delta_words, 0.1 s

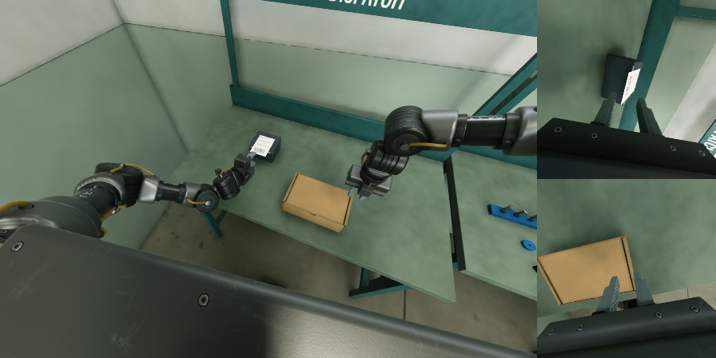R 291 564 325, 4 100 8, 91 -1 -41, 26. L -67 631 538, 36 34 87, 13 -94 31, 36. Base. Camera 727, 0 82 57, 100 0 0

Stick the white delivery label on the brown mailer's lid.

R right 1 down 1 away 1 tipaway 0 L right 13 down 8 away 32 tipaway 0 B500500500
